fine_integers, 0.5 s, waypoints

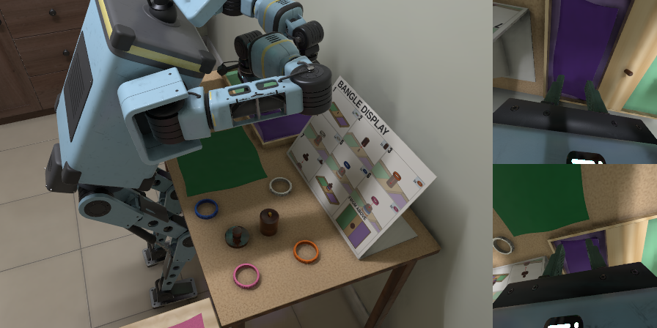R 359 -14 121, 1 -5 -100, 2 100 -5, 40. L 539 -16 118, -1 -6 -100, 2 100 -6, 40. Base. Camera -34 -1031 1011, 24 64 -73, 94 -34 1
35930,-1427,12125,314,31337,-759,4010,53854,-1576,11757,-381,-31350,879,4006,0,0,0

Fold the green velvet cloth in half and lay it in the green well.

34218,-2951,12341,427,31414,9,4010,52071,-3169,12065,-431,-31376,16,4006,-69,31,1
